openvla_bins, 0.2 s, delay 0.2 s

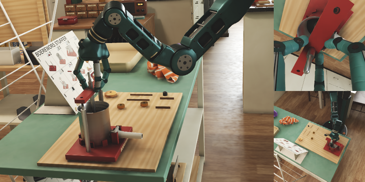R -133 -15 1282, 1 94 34, 97 7 -23, 32, tips 0 -32 153, 17 10 150, -18 10 150. Base. Camera 629, -8 -94 -34

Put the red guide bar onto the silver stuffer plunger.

128 132 129 128 128 128 30 128 128 128 128 128 128 128 128 128 128 128 128
